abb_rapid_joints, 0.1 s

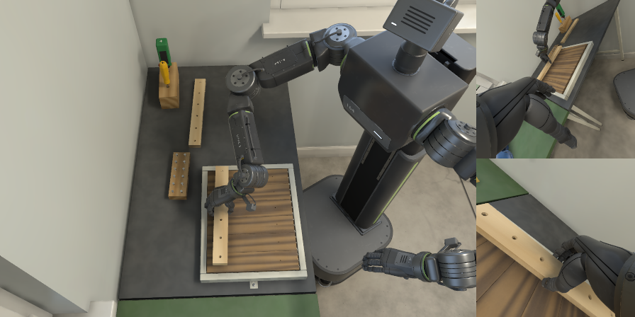R joints 72 23 -97 89 35 -80 108, 575 -78 856, 4 7 -100, 87 -50 0, 39, tips 13 14 105, 18 65 105, 3 65 105, -11 65 102, -23 61 92. L joints 116 108 -113 128 109 -68 -42, 332 343 1017, 0 0 -100, -50 87 0, 81, tips 13 10 103, 18 -89 104, 3 -90 105, -11 -90 102, -24 -88 86. Torso joints 746. Base. Camera 808 406 1993, -28 -46 -84, -85 53 0
T_ROB_R: MoveAbsJ [71.5,23.3,-96.8,88.9,34.6,-80.3,108.4], vmax, fine, tool0;
T_ROB_R: g_MoveTo 38.6;
T_ROB_R: Set_thumb [13.2,14.1,104.5];
T_ROB_R: Set_index [17.8,65.3,105.1];
T_ROB_R: Set_middle [3.2,65.4,105.1];
T_ROB_R: Set_ring [-10.5,65.1,102.3];
T_ROB_R: Set_little [-22.7,61.4,91.8];
T_ROB_L: MoveAbsJ [115.7,108.3,-112.7,128.3,109.2,-67.6,-42.4], vmax, fine, tool0;
T_ROB_L: g_MoveTo 80.6;
T_ROB_L: Set_thumb [12.7,10.4,103.3];
T_ROB_L: Set_index [17.7,-89.1,104.2];
T_ROB_L: Set_middle [3.3,-89.5,105.2];
T_ROB_L: Set_ring [-10.5,-90.1,102.1];
T_ROB_L: Set_little [-23.7,-87.9,85.7];
Set_torso [746.2];
Set_base [0.0,0.0,0.0];

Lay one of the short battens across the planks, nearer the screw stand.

T_ROB_R: MoveAbsJ [72.2,21.4,-99.6,87.7,35.3,-79.4,110.9], vmax, fine, tool0;
T_ROB_R: g_MoveTo 23.6;
T_ROB_R: Set_thumb [14.1,38.6,98.3];
T_ROB_R: Set_index [17.6,52.2,102.5];
T_ROB_R: Set_middle [3.4,57.6,103.2];
T_ROB_R: Set_ring [-10.3,61.6,101.6];
T_ROB_R: Set_little [-22.7,61.2,91.8];
T_ROB_L: MoveAbsJ [115.7,108.4,-112.7,128.4,109.1,-67.5,-42.4], vmax, fine, tool0;
Set_base [0.0,0.2,0.0];
